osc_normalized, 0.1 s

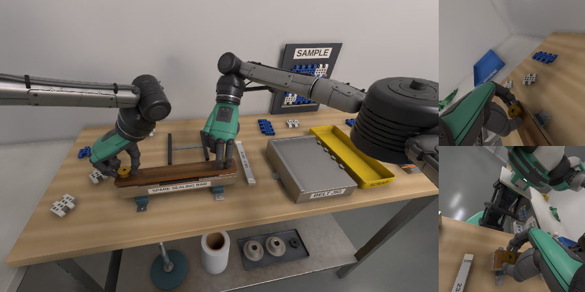R 515 -120 952, -1 1 -100, -90 43 1, 26, tips 17 25 125, 24 66 125, 6 67 125, -10 43 56, -22 41 51. L 518 129 950, 1 0 -100, -17 -98 0, 26, tips 16 -25 124, 24 -65 125, 7 -67 125, -10 -43 56, -22 -42 51. Base. Head -12 31. Camera 147 -18 1300, 76 -17 -63, -20 -98 3

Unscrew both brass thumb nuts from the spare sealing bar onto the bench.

[-0.002, -0.002, -0.001, 0.002, -0.005, -0.286, 0.28, 0.000, -0.017, -0.003, 0.000, 0.014, 0.000, 0.000, 0.014, 0.000, 0.001, -0.011, 0.017, -0.002, 0.000, 0.012, 0.000, 0.000, 0.000, 0.000, 0.000, -0.290, 0.28, 0.000, 0.020, 0.000, 0.000, -0.022, 0.000, 0.000, -0.014, 0.000, 0.001, 0.011, 0.017, -0.004, 0.001, 0.012, 0.000, 0.000, 0.000, 0.000, 0.000]
